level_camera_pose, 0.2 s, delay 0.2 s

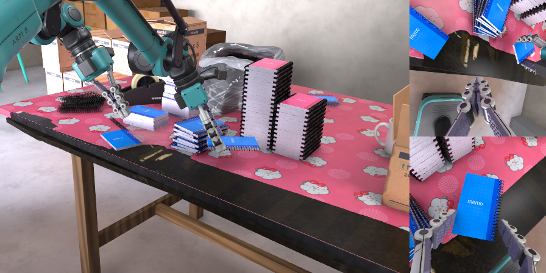R 49 409 1012, 47 88 2, 6 0 -100, 85. L -195 353 1043, 53 84 -9, 83 -54 -13, 0. Camera 1344, 1 37 93, 100 -4 0
R512602503547588502506500400085 L451588511553584491583446487000

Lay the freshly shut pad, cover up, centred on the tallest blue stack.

R503593520544588517536500407079
